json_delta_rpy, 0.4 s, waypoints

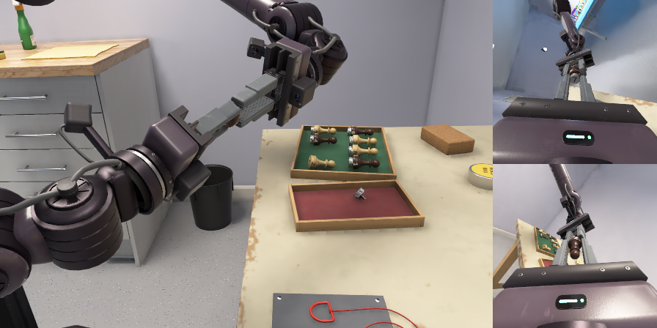R 444 284 193, -17 97 16, 68 -1 74, 26. L 441 320 197, 13 -98 -13, -30 9 -95, 19. Camera 803 -10 350, -67 61 -43, 69 72 -5

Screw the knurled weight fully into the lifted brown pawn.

{"right": {"position": {"x": 0.1, "y": 0.2, "z": 0.1}, "rotation": {"roll": -1.3, "pitch": 9.1, "yaw": 1.3}, "grip": 0.00}, "left": {"position": {"x": -0.9, "y": -0.5, "z": 0.8}, "rotation": {"roll": 1.3, "pitch": -9.1, "yaw": -1.3}, "grip": 0.12}}
